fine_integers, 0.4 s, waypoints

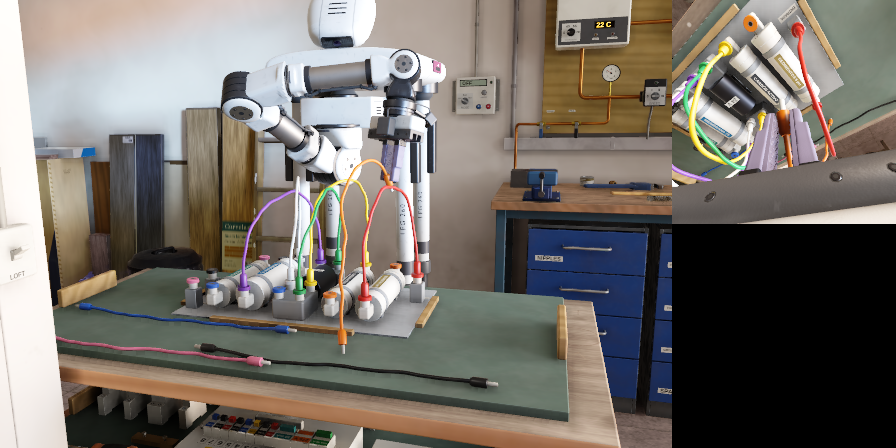R 545 220 290, 20 -10 -97, 43 91 0, 13. Base. Camera 1785 527 429, -93 -32 -18, -32 95 -2
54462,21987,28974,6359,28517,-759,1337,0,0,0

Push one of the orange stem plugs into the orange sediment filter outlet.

48597,21995,17380,9142,24689,-2430,25,-1,2,0
